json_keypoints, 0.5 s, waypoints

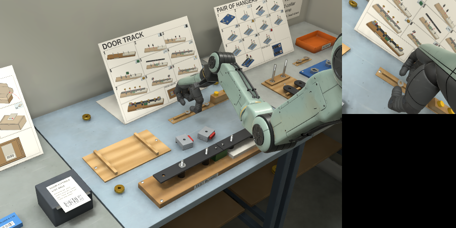R 764 -60 910, -1 1 -100, 99 17 -1, 17, tips 23 31 129, 23 82 131, 8 52 90, -13 48 80. Base. Camera -355 666 1812, 71 -41 -57, -48 -87 4
{"arm": {"points": [765.2, -60.3, 1030.0, 745.4, -62.7, 910.2, 782.0, -56.4, 909.8], "thumb": [22.6, 30.8, 128.7], "index": [22.7, 81.7, 130.9], "middle": [7.8, 52.5, 89.5], "ring": [-13.2, 48.0, 79.8]}, "base": [0.0, 0.0, 0.000]}

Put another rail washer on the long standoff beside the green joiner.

{"arm": {"points": [800.1, -84.6, 998.8, 781.6, -87.5, 878.8, 818.3, -81.3, 878.8], "index": [22.3, 81.6, 130.8], "middle": [7.8, 52.5, 89.7], "ring": [-13.2, 48.0, 79.9]}, "base": [0.2, 0.0, 0.000]}
